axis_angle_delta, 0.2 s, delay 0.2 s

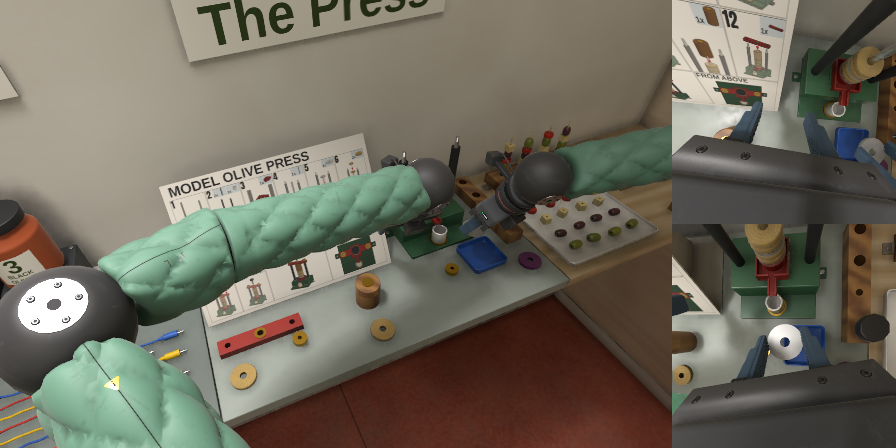R 725 -180 112, 48 11 -87, 22 -98 0, 45. L 771 -17 135, 50 -6 -86, -11 -99 0, 58. Base. Camera 238 300 725, 69 -24 -69, -38 -92 -6

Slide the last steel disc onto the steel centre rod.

right position: 8.7 2.2 7.1; rotation: -0.02 -0.03 -1.00 9.8; gripper: 4.0
left position: -3.7 11.5 -1.8; rotation: 0.09 0.03 -1.00 5.2
